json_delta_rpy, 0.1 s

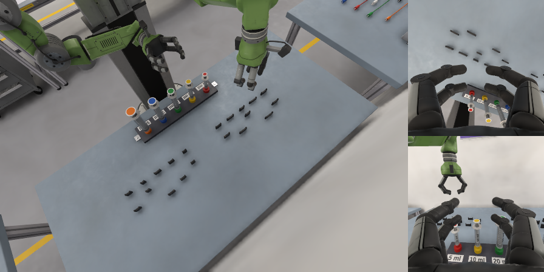R 343 20 195, 98 8 16, 8 -100 -1, 60, tips 19 -38 147, 18 38 147, -18 38 146, -18 -38 147. L 588 161 197, 12 5 -99, 41 -91 1, 30, tips 18 23 131, 18 -23 131, -18 -24 131, -18 23 130. Base. Camera 817 -165 675, -33 18 -93, 62 78 -7

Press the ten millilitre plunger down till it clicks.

{"done": true}
